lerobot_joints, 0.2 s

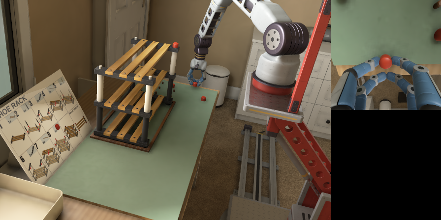R joints 52 68 88 0 23 -52, 534 -474 42, 0 -1 -100, 100 0 0, 21, tips 18 -18 147, 18 19 147, -18 8 144, -18 -6 143. Torso joints 573. Base. Camera 331 1356 855, 17 -86 -49, -96 -25 11
{"j1.pos": 52.5, "j2.pos": 68.4, "j3.pos": 88.3, "j4.pos": -0.4, "j5.pos": 22.8, "j6.pos": -52.2, "grip.pos": 17, "thumb_x.pos": 18.3, "thumb_y.pos": -18.3, "thumb_z.pos": 146.9, "index_x.pos": 18.4, "index_y.pos": 18.6, "index_z.pos": 146.6, "middle_x.pos": -18.4, "middle_y.pos": 7.7, "middle_z.pos": 143.7, "ring_x.pos": -18.4, "ring_y.pos": -6.1, "ring_z.pos": 143.3, "t1.pos": 573.0, "forward.pos": 0.0, "left.pos": 0.0, "turn_left.pos": 0.0}

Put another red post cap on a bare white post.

{"j1.pos": 50.6, "j2.pos": 64.6, "j3.pos": 90.6, "j4.pos": -0.5, "j5.pos": 24.4, "j6.pos": -50.3, "grip.pos": 5, "thumb_x.pos": 18.3, "thumb_y.pos": -9.5, "thumb_z.pos": 144.1, "index_x.pos": 18.4, "index_y.pos": 5.2, "index_z.pos": 142.2, "middle_x.pos": -18.4, "middle_y.pos": 6.3, "middle_z.pos": 143.2, "ring_x.pos": -18.4, "ring_y.pos": -4.8, "ring_z.pos": 142.8, "t1.pos": 573.1, "forward.pos": 0.0, "left.pos": -0.2, "turn_left.pos": 0.0}
